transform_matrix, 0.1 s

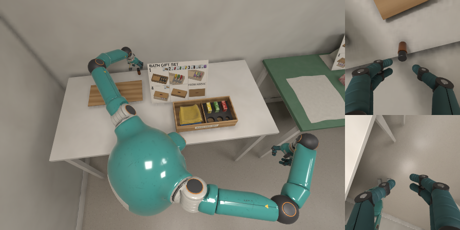R 529 -412 175, 1 1 -100, 0 -100 -1, 30, tips 0 -24 145, 12 23 147, -12 23 147. L 401 741 95, 34 24 -91, -56 83 0, 41, tips 0 30 145, 12 -29 146, -12 -29 147. Base. Camera -65 -248 1101, 32 39 -86, 75 -66 -2
right matrix: 1.000 0.002 0.009 0.529 0.002 -1.000 0.006 -0.412 0.009 -0.006 -1.000 0.175; gripper: 0.030; thumb: 0.000 -0.024 0.145; index: 0.012 0.023 0.147; middle: -0.012 0.023 0.147
left matrix: -0.754 -0.560 0.342 0.401 -0.507 0.829 0.237 0.741 -0.416 0.005 -0.909 0.095; gripper: 0.041; thumb: 0.000 0.030 0.145; index: 0.012 -0.029 0.146; middle: -0.012 -0.029 0.147
base: 0.000 0.000 0.000

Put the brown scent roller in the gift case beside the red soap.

right matrix: 1.000 0.002 0.009 0.529 0.002 -1.000 0.006 -0.411 0.009 -0.006 -1.000 0.176; index: 0.012 0.023 0.146
left matrix: -0.758 -0.559 0.335 0.402 -0.503 0.829 0.244 0.743 -0.415 0.017 -0.910 0.074; gripper: 0.042
